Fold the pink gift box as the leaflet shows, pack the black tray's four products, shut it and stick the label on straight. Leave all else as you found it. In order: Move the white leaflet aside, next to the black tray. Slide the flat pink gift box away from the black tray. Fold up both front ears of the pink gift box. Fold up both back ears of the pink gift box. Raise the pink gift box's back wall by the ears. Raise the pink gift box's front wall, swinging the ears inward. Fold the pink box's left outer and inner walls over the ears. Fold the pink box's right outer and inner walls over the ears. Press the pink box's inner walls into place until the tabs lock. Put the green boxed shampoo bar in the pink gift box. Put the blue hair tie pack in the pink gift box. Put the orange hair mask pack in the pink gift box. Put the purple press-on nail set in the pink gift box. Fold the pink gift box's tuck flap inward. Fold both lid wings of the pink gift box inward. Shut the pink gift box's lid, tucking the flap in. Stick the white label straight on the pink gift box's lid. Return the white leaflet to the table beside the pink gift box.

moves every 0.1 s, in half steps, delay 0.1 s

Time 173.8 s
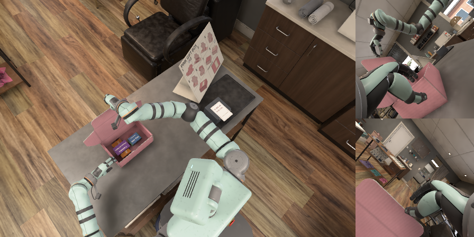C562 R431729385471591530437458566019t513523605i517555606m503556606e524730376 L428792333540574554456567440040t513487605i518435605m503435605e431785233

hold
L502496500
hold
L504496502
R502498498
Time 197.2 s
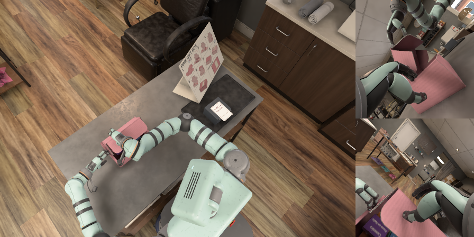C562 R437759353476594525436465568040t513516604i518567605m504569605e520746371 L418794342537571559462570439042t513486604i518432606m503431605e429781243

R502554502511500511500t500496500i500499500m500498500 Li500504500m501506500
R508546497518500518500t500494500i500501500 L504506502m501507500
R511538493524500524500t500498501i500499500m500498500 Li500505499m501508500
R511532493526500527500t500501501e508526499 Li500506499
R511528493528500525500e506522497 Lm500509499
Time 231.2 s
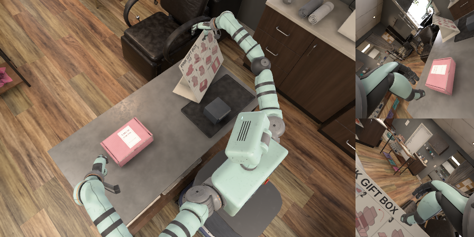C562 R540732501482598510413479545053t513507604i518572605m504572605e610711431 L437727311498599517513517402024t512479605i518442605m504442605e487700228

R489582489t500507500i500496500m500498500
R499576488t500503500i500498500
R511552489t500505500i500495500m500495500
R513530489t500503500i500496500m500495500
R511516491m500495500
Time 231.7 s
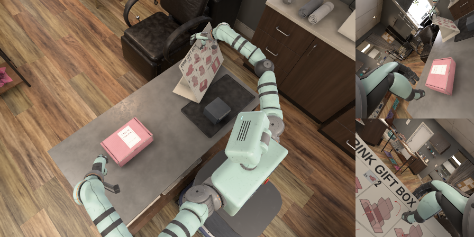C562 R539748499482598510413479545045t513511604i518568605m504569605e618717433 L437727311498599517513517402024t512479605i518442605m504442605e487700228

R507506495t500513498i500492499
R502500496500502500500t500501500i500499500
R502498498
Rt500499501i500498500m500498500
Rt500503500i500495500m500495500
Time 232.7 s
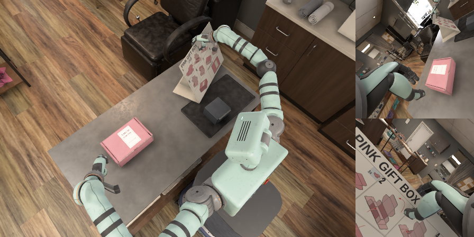C562 R540750498482598510414479546028t513520604i518562605m504560605e620718433 L437727311498599517513517402024t512479605i518442605m504442605e487700228

Rt500504500m500496500
Rm500496500
Rt499503500m500496500
Rt499503500m500496500
Rt500503500m500501500
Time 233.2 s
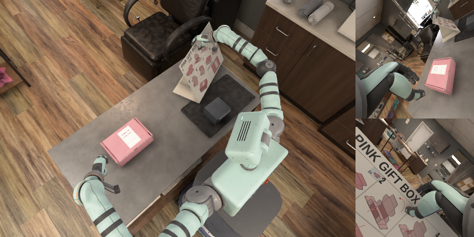C562 R540750498482598510414479546021t513525604i518563605m504554605e620718433 L437727311498599517513517402024t512479605i518442605m504442605e487700228

Rt500504500m500501500
Rt500504500m500502500
hold
Rt500504500
Rt500504500
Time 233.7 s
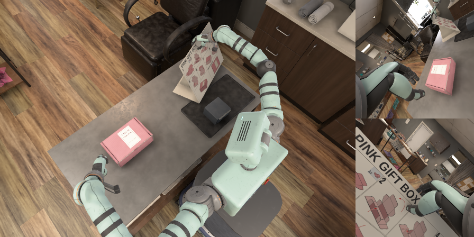C562 R540750498482598510414479546016t513530604i518563605m504555605e620718433 L437727311498599517513517402024t512479605i518442605m504442605e487700228

hold
Rt500504500
Rt500504500
Rt500502500
Rt501511495i500491499m500495498
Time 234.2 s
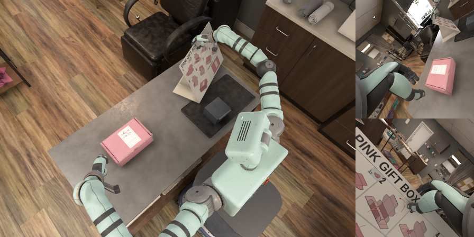C562 R540750498482598510414479546012t513535605i518563605m504555605e620718433 L437727311498599517513517402024t512479605i518442605m504442605e487700228

Rt503523488i499483496m500491497
Rt504530481i499477493m500487495
Rt504527483
Rt505528483m501488495
Rt505528482i500484495m501489495
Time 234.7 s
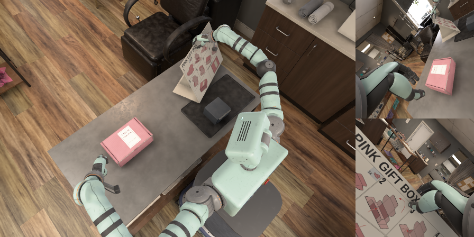C562 R540750498483598510414480546002t513539603i517556603m503552605e620718433 L437727311498599517513517402024t512479605i518442605m504442605e487700228

Ri500485496
hold
R500498500
R502490500
R502478500502498504500
R500472500
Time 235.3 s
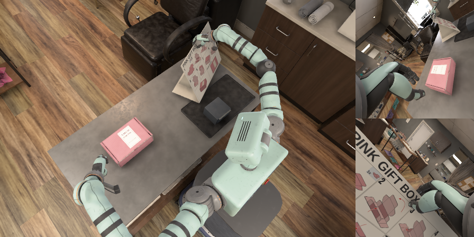C562 R540748498483598509414481546001t513540602i518554603m504552605e620718433 L437727311498599517513517402024t512479605i518442605m504442605e487700228

R500470500t504526483i499487496m500488494
R502470500502500504500
R502472498t504525485i500487496m500487494
R502476498502500502500
R502480498t503523486i500485495
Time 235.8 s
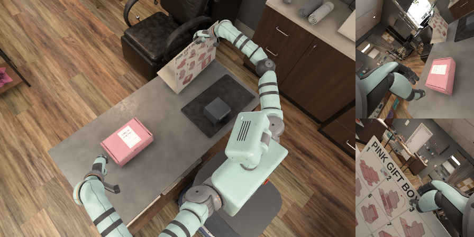C562 R540742499481598510414479546000t515543601i518554604m503550604e618716432 L437727311498599517513517402024t512479605i518442605m504442605e487700228

hold
R502492496t500524485i499483493m501489494
hold
R502494498
hold
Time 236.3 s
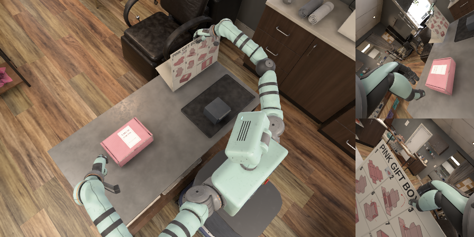C562 R540740499481598510414478546000t515543602i518554604m504549604e618715432 L437727311498599517513517402024t512479605i518442605m504442605e487700228

hold
R502456496e486480495 Le496504502
R504420496e473468491
R504420496502500500500e469470491
R502436496e469476491
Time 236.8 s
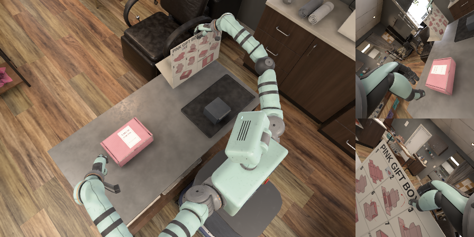C562 R540730499481598510414478545000t516543602i518554604m504549604e616711431 L437727311498599517513517402024t512479605i518442605m504442605e487700228

R502444496e469480491
R502448496t499524485m500488494e467480491
R502456498e467482489
R502468496
R502482496
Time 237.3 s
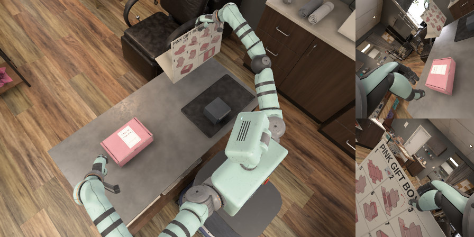C562 R540717499481598510414478545000t515543602i518554604m504549604e608705429 L437727311498599517513517402024t512479605i518442605m504442605e487700228

R502492496
hold
Rt498524485
B500501500
B500507500
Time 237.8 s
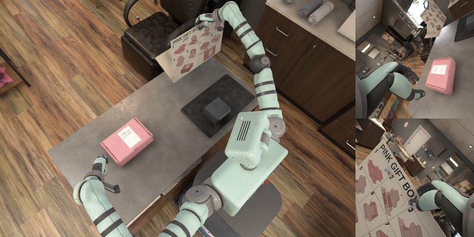C562 R540716499481598510414478545000t515543602i518554604m504549604e607704428 L437727311498599517513517402024t512479605i518442605m504442605e487700228

B500520500
B501534500
B501545501
B501553501
B501558501
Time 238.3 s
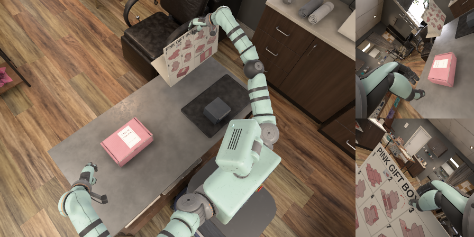C562 R528717488481598510414478545000t515543602i518554604m504549604e596704419 L425727300498599517513517402024t512479605i518442605m504442605e477700219

Rt497524485 B501559501
R510498501500500502500 B500556501
R510498501 B500549501
B501539501
B501527500
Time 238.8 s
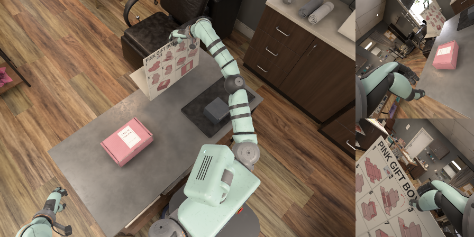C562 R504716466480597510413478545000t514542602i518553604m504549605e574705399 L401727278498599517513517402024t512479605i518442605m504442605e454700198

B500513500
hold
hold
hold
Rt497523486m500487493
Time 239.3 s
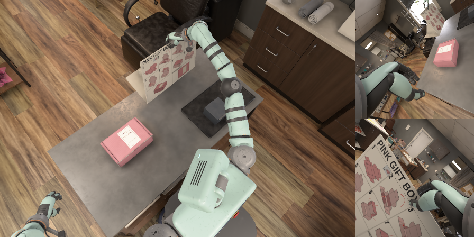C562 R502717465480597510414478545000t514542602i518553604m504549605e568705394 L399727277497599517513517402024t512479605i518442605m504442605e449700193

hold
hold
hold
hold
hold
